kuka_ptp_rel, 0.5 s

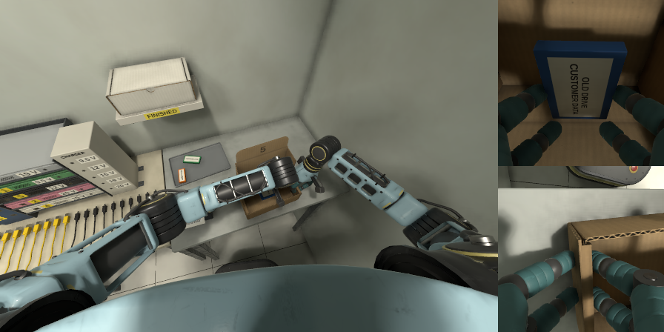R joints 15 44 -34 102 56 -85 -70, 409 -224 850, -4 21 -98, -21 96 21, 5, tips 19 -11 131, 19 10 132, -19 12 131, -19 -9 131. L joints 43 -7 -78 78 17 -96 1, 420 -96 886, 37 12 -92, -27 96 1, 53, tips 18 34 131, 19 -36 132, -19 -26 131, -19 25 130. Torso joints 794. Base. Head -7 57. Camera 123 -10 1480, 53 -6 -84, -12 -99 0

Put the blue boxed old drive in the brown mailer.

R: PTP_REL {A1 0.02, A2 -0.02, A3 -0.01, A4 -0.06, A5 0.00, A6 0.01, A7 -0.03}
R: GRIP(0.0)
L: PTP_REL {A1 -2.01, A2 -1.51, A3 -1.26, A4 -8.14, A5 -1.54, A6 7.20, A7 -0.18}
L: GRIP(38.1)
L: SET_thumb({thumb_x 0.0, thumb_y 4.4, thumb_z 0.9})
L: SET_index({index_x 0.0, index_y -5.7, index_z 1.0})
L: SET_middle({middle_x 0.0, middle_y -6.4, middle_z 1.1})
L: SET_ring({ring_x 0.0, ring_y 5.5, ring_z 1.1})
